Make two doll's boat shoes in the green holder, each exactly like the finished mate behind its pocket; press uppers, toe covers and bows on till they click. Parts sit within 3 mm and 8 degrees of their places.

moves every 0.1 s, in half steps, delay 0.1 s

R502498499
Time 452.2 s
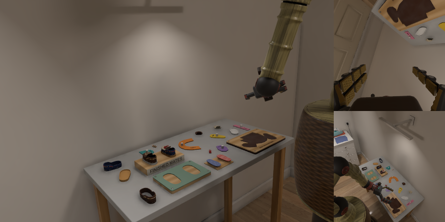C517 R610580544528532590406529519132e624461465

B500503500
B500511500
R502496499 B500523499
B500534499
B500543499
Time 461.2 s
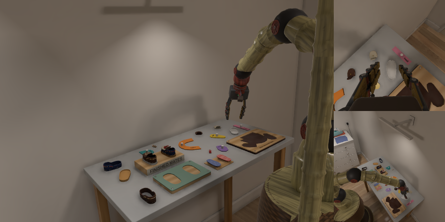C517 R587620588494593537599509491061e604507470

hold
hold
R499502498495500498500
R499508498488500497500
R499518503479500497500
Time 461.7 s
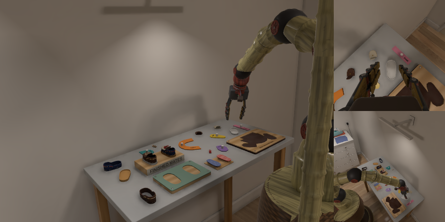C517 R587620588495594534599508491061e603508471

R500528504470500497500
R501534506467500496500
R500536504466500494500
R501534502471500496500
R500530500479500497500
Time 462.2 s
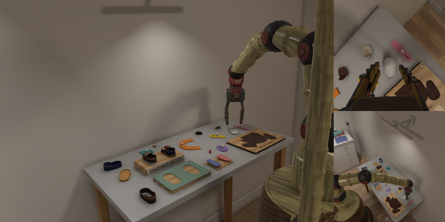C517 R587629589499600508599502490061e601515487

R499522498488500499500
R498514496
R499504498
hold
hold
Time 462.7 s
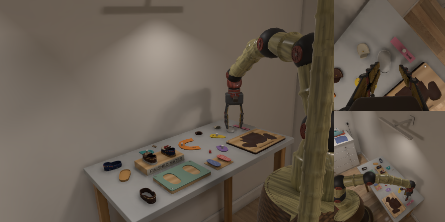C517 R586634590500600500599500490061e600521494

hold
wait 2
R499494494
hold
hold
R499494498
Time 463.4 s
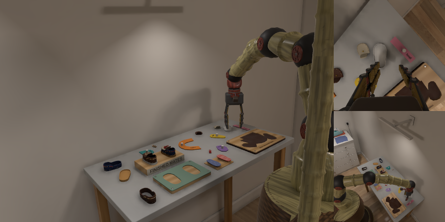C517 R586634589500600501599500490061e600521494

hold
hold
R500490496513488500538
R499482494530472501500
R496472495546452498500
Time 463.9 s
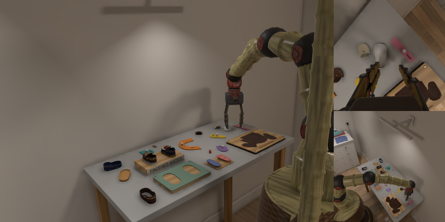C517 R586633590500600503600501492061e600520492

R491470500552436492500
R486478509540422485500
R485488519521416479500
R481496529498414474500
R482500531482414473500
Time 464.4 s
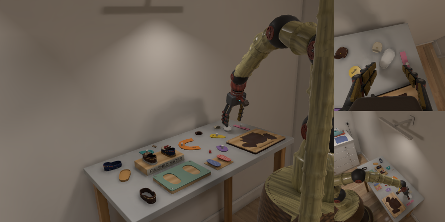C517 R584628591495594534588488546087e602512478

R485506528468418476500
R486512522464426480500
R490516516466438485500
R494518510473448491500e486566571
R497516504485462496500e491550546
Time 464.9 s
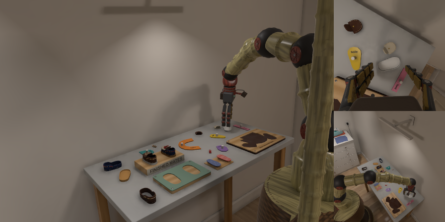C517 R580631598499600507536494593099e598522497

R499512498495476498500e494532525
R499504498500490500500e497516512
Re496512511
hold
hold
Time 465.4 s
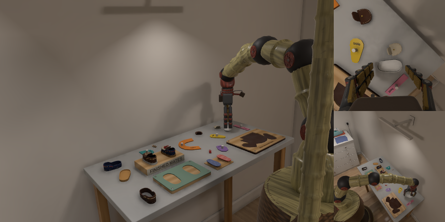C517 R580635599500600500517500599099e597528502

hold
R500504496
R500512496
R500518496
R499516498500500500492
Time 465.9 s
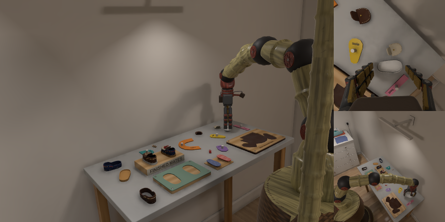C517 R580636599500600500517500599099e597529502

R499510498
R501506497
hold
R500498496
hold
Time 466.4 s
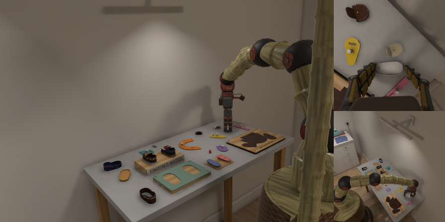C517 R580640599500600500517500599090e597530503

R498496496502500499491
hold
hold
hold
hold
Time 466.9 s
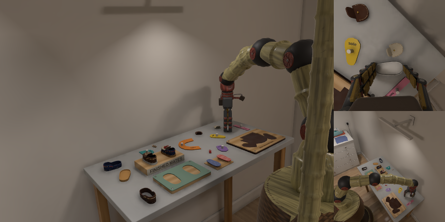C517 R580640599500600500517500599085e596530503

hold
R501478497
R500454496503498501500
R493420486514496502500
R484402468527494505500
R472404442537490507500
R462422427541488507500
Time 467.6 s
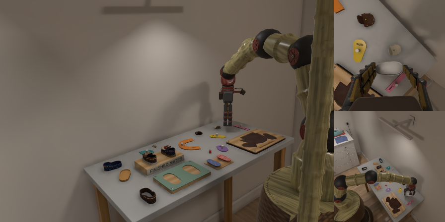C517 R578627597499600510515490598085e597519493

R451446413535486508500
R440464400525484506500
R432480388511482504500
R428492384503480501500
R427494387497478499500
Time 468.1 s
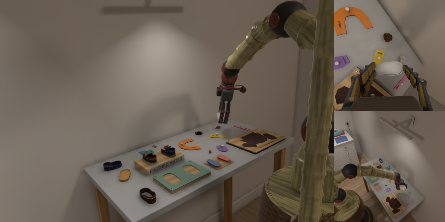C517 R566615574490593535504465594085e599501461

R428498384495478498500
R429496386496478500500
R428496384496476500500
R429496386496476500500
R429496386496474500500
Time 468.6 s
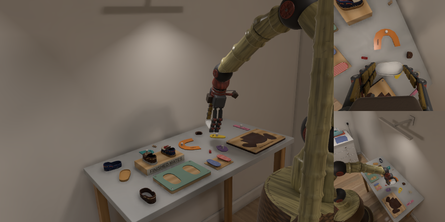C517 R547615545485593533486465593085e599496443

R429498386494474501500
R429496386494476501500
R427496387495476503500
R427496387495476503500
R429496386494476501500
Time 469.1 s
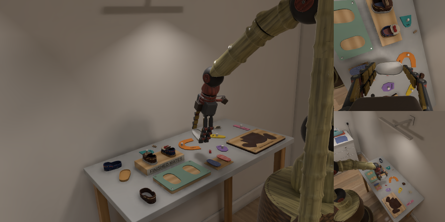C517 R529615516479594527467467588085e601493430

R427496387492478502500
R425498387489480496500
R426504389483482488500
R428518397479482479500
R434538410477486476500
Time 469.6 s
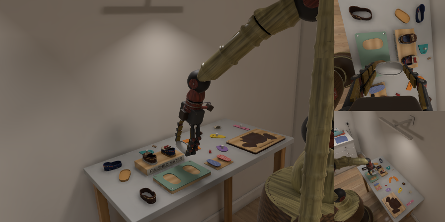C517 R511615487479596517450474583085e598492427

R446552431479488475500
R464560453481492476500
R481554474489496481500
R492544488
R499526494497500499500
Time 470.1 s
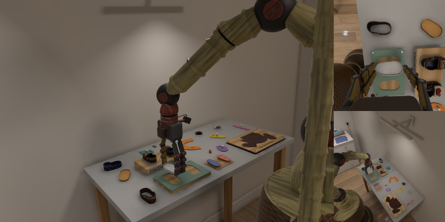C517 R498629471500600501440499580085e576497435

R504510498
hold
hold
hold
hold
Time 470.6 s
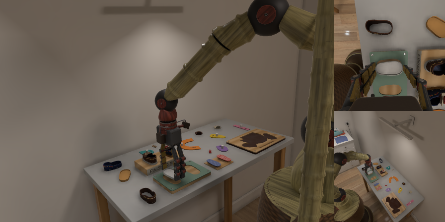C517 R498632471500600500440500580085e573499436

hold
R504496500
hold
hold
R503498501
hold
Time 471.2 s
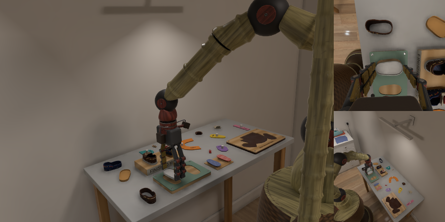C517 R498632471500600500440500580085e573499436

hold
R501498497
R500500496
R500506496
R500510496
R501512497
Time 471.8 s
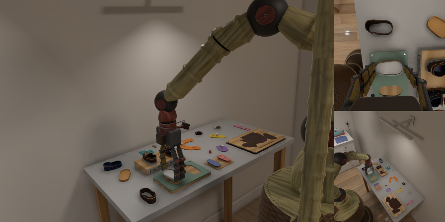C517 R498633470500600500440500580085e573499436

R502512499
R504510500
R504506500
hold
hold
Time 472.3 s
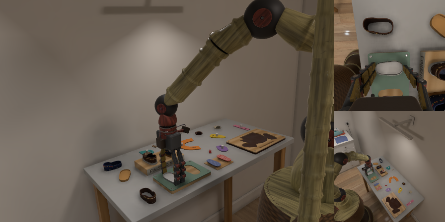C517 R498637470500600500440500580085e571501437

R502498499500502500510
R502498499500502500509
hold
hold
hold
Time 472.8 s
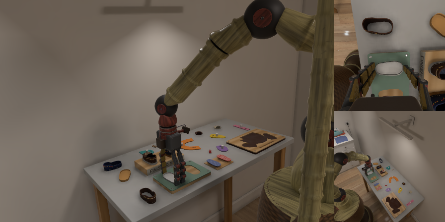C517 R498637470500600500441500581092e571501437

hold
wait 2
R502478499500500500466
R500456500501506502500
R491428504505526515500
R481418507510550529500
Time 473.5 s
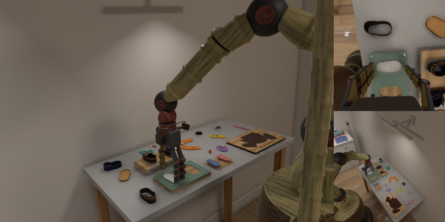C517 R497632470499600500443499582092e573499436

R465418515509568542500
R451434519505578547500
R437454526495582540500
R429470528485582528500
R425484530477582518500
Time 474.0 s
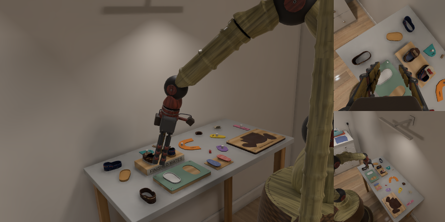C517 R486616475470594514506488599060e587493429

R425492530474584515500
R429498528474584515500
R429502528472582511500
R428510526471580501500e413542536
R427522529469580491500e393556545
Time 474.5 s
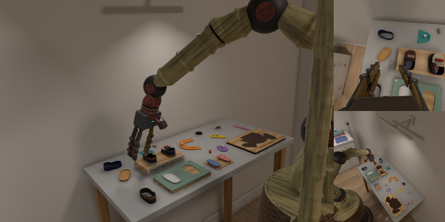C517 R466615482470595513571512569060e572497435

R431538527471574481500
R439546525474568475500
R457554517481556474500
R470554512487546478500
R487546504491528486500
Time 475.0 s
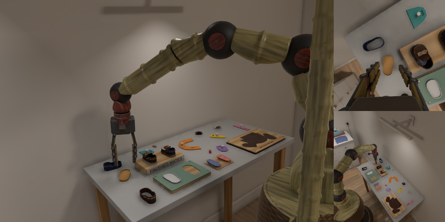C517 R450627488496600503599504515060e545513447

R496536502497514495500
R503518501500506500500
hold
hold
R502498499
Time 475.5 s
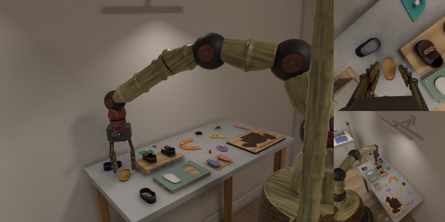C517 R449634489500600500600500504060e537521450

hold
hold
R504502498
R503510496
R503516496
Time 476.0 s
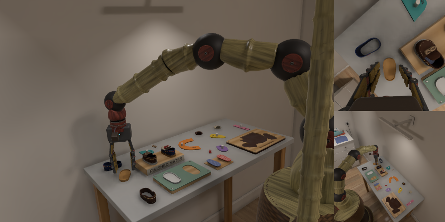C517 R449635489500600500600500505060e537521450

R504516498500500500491
R504512498
R504506498
Re503532496
hold
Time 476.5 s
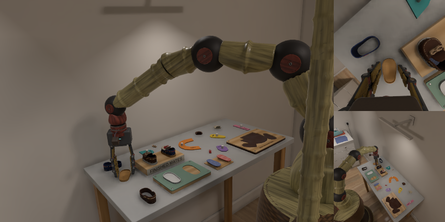C517 R449639488500600500600499505051e536523451

Re503526501
R503496501500500500491
hold
hold
hold
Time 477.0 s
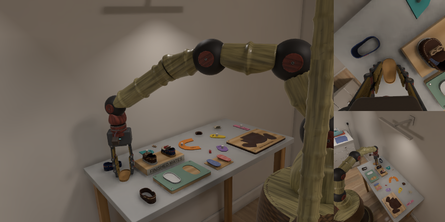C517 R449639488500600500600500505045e537525450

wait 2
R504478498
R506456499502498504500
R519426498506494513500
R538412497511488522500
R563418496516484528500
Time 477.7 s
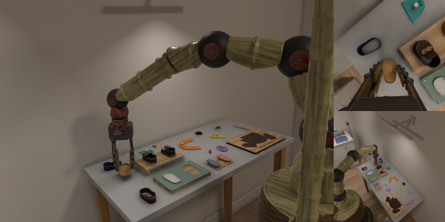C517 R451630488495600503600505507045e541520449

R580436495518482531500
R593456495518480529500
R609468496519476520500
R624484495519472506500
R632494496514470493500
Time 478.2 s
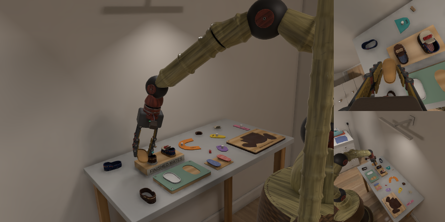C517 R474617487470594515593525528045e573501437

R630496497507470483500
R627502500498470474500
R620512499492472466500
R606528502487476464500
R585542501485480465500
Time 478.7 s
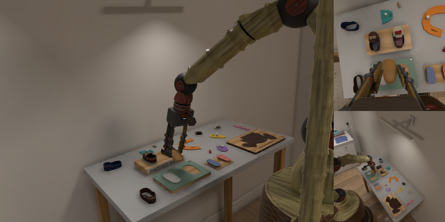C517 R505619487483598510585510552045e591495431

R561552502486486471500
R538550501488490479500
R521542501
R509528500498498496500
R506514499
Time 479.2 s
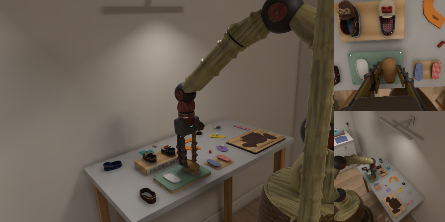C517 R516631487500600500580500559045e584498438

hold
R502496499
hold
R500496500
R501500502
R503504501
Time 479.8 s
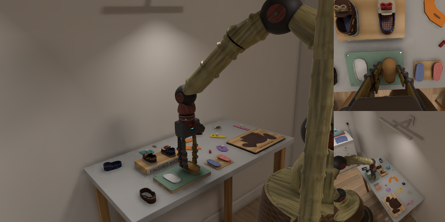C517 R516632487500600500580500560045e583499439

R503508501
R503510501
R503510501
R504508498
hold
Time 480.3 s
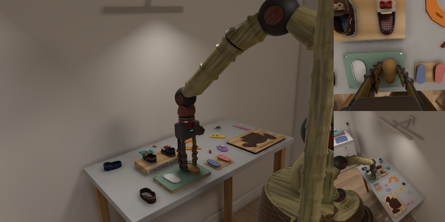C517 R516635488500600500580500560045e582500440

hold
hold
R503498501500500500510
R503498501500500500509
hold
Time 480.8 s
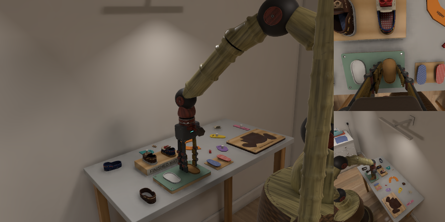C517 R516636488500600500580500560045e582500440

hold
hold
hold
hold
hold
R504480498500500500488
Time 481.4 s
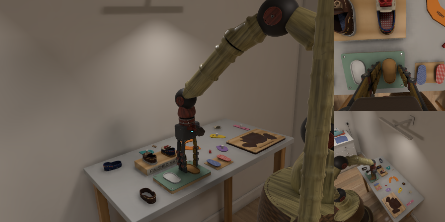C517 R516636488500600500580500560054e582500440

R506462499502500504500
R524442504507500510500
R549436509512500516500
R579444517513498514500
R598464523
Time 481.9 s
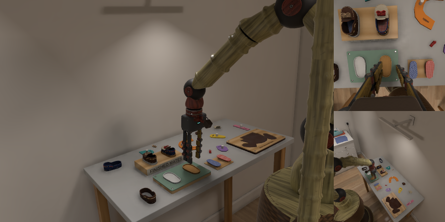C517 R523625489492600506580503560042e592495433

R595494527498500496500
R582516527492500488500
R561534521488498484500
R543540515489498486500
R525538506493500490500
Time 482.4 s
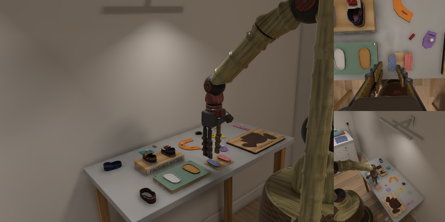C517 R542627495497600502579501561042e600493431

R512528501
R504512500
hold
hold
R504506498
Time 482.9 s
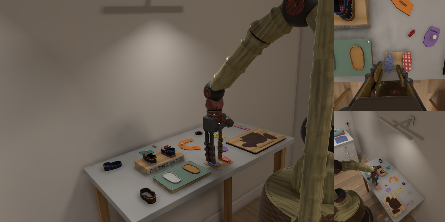C517 R544632495500600500580500561042e596495435

R503514496500502500500
R505518496
R503514496500502500495
R502510499
R502506499
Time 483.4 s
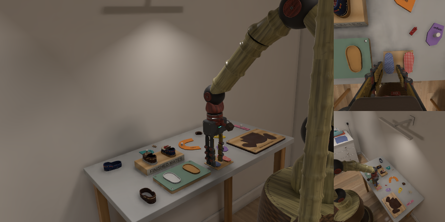C517 R545636495500600500580500560042e595496437

hold
hold
hold
R503496501501500502492e502506499
hold
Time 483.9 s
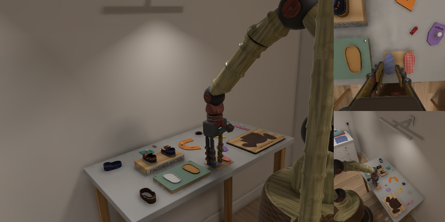C517 R545637495500600500580500560036e595496437

hold
hold
hold
R502498499
hold
hold
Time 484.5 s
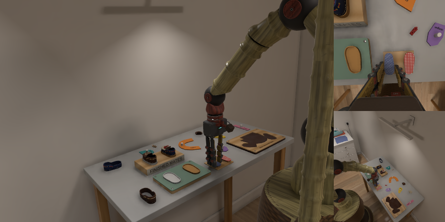C517 R545637495500600501580500560032e595497436

R502478499
R499458498501496502500
R490442494508474507500
R481442485517448512500
R471450476530428516500
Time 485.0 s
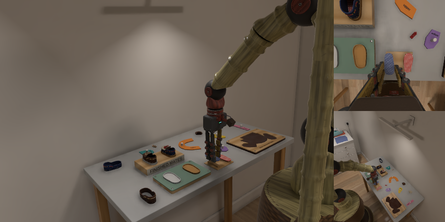C517 R543629494496600504573500568032e599494432

R463462474538418519500
R460474473533414513500
R457480476526414503500
R455488480522416494500
R455492480519416489500
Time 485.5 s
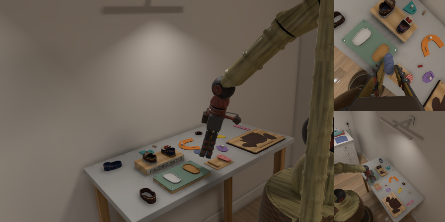C517 R533621487478595521511481598032e611492419

R457492481518416487500
R459492480518416487500
R461496479518416487500
R461498479520414486500
R459498480521414488500
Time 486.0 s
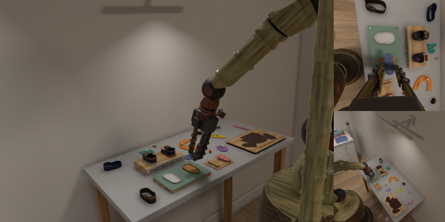C517 R521621483475595519441469574032e607492421

R459500480519416489500
R457500481518416487500
R456502479516416483500
R452506479511416477500
R450510480504416471500
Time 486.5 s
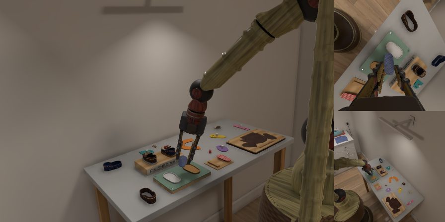C517 R510622477475596515404474509032e601492425

R449516482496420469500
R454522483491428469500
R462526485491440473500
R472530487492452479500
R486528494494470487500
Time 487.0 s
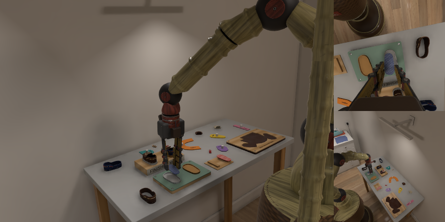C517 R498628473497600502414498450032e579496434

R496524495498484496500
R502512499
R504504498
hold
hold
